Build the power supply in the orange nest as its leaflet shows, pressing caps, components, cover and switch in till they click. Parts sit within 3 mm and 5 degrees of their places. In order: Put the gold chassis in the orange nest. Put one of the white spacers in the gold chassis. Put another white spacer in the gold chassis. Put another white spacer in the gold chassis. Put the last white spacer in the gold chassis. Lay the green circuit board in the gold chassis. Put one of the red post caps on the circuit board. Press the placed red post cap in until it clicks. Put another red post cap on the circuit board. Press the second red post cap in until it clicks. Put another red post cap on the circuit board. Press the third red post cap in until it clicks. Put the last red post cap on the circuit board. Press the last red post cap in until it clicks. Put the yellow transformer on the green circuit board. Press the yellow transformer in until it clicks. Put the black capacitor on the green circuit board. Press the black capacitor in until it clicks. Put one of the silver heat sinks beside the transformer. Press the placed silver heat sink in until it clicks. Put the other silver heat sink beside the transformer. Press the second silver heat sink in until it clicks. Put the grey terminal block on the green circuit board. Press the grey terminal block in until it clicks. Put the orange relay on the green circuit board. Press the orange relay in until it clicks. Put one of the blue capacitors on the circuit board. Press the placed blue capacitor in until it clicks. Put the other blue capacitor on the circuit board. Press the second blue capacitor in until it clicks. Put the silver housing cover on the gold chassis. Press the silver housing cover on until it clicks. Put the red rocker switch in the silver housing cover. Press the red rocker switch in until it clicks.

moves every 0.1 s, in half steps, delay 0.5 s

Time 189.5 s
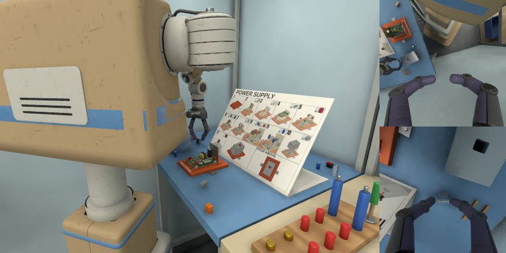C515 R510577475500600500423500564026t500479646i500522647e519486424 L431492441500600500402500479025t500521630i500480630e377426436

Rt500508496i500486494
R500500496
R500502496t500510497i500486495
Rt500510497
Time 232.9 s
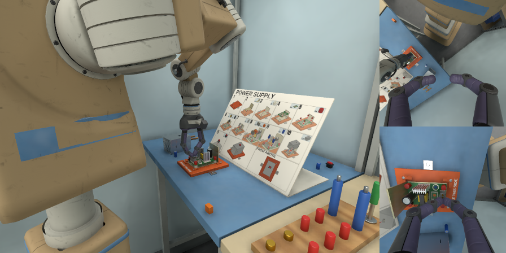C515 R502571417500600500411500454000t500494645i500505646e519475371 L446492421500600500402500518025t500521630i500480630e394425437

R500516494
R500520494t500509495i500488494
R500522494t500526484i500466476
R501524492t500539469i500452452
R501524492t500540467i500451448
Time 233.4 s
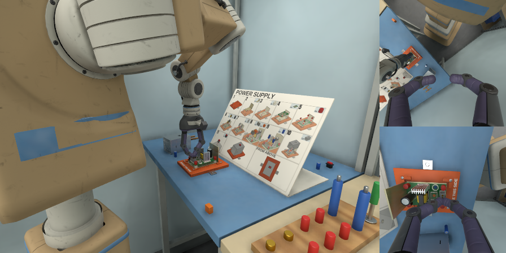C515 R502572417500600500411500454000t500492645i500504645e519476372 L446492421500600500402500518025t500521630i500480630e394425437

R501498498500500500500t500539468i500451449
Ri500451450
Rt500539469
Ri500450450
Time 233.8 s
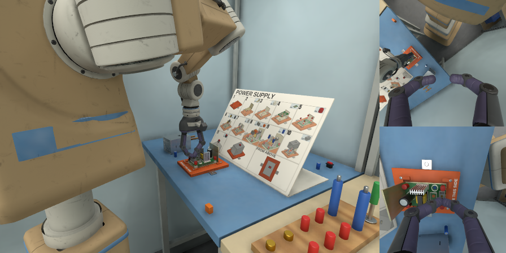C515 R502573417501600501411501454000t500493644i500503643e519476372 L445492421500600500402500518025t500521630i500480630e394426437

hold
hold
R500494496t500536474i500455458
R500486496497500501500t500519489i500474483
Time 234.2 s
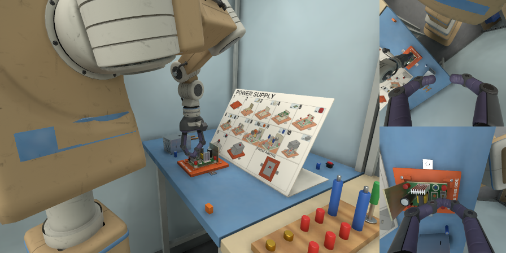C515 R502573417501600501411501454000t500494643i500503643e519476372 L446492421500600500402500518025t500521630i500480630e394426437

R500476489497496501500t500498500i500502500
R501470483500490500500t500494502i500509503
R504466458500472500500t500484502i500519502
R511462427500450500500
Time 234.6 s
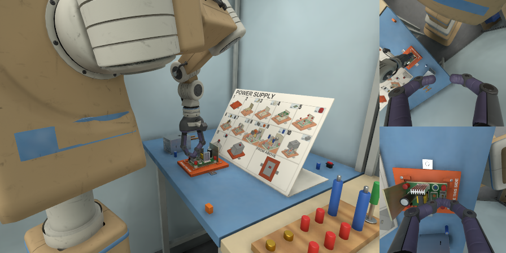C515 R502573417501600501411501454000t500493643i500502643e519476371 L446492421500600500402500518025t500521630i500480630e394425437

R519468404500430500500
R522480396499422502500
R523492395497416501500e549466445
R522500396498412499500e541472448
